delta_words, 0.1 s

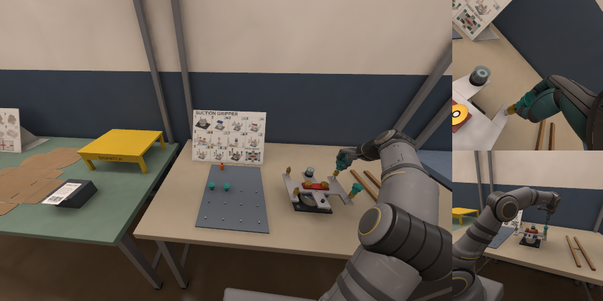R 475 412 481, -1 100 4, 9 -3 100, 6, tips 14 26 104, 13 51 104, 6 38 52. Base. Camera 563, 0 57 82, 100 0 0

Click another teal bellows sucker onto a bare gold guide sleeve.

R up 2 close 6t500507499i501494499m500500500 B500500500
